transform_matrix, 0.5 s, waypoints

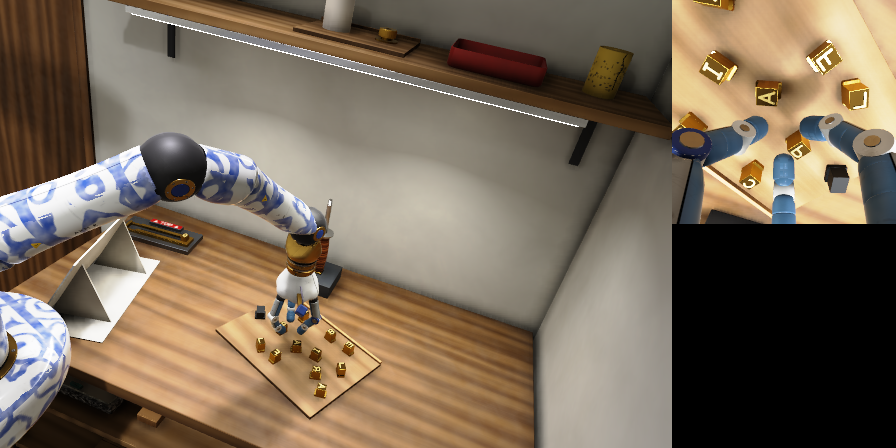R 585 -226 56, 0 0 -100, -23 97 0, 29, tips 0 -23 147, 20 11 147, -19 11 147. Base. Camera -107 -688 801, 75 43 -50, 57 -80 17
matrix: -0.974 -0.227 0.002 0.585 -0.227 0.974 0.003 -0.226 -0.003 0.002 -1.000 0.056; gripper: 0.029; thumb: 0.000 -0.023 0.147; index: 0.020 0.011 0.147; middle: -0.019 0.011 0.147
base: 0.000 0.000 0.000

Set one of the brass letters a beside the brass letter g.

matrix: -0.986 -0.169 0.000 0.580 -0.169 0.986 -0.002 -0.246 0.000 -0.002 -1.000 0.052; gripper: 0.030; middle: -0.020 0.012 0.147
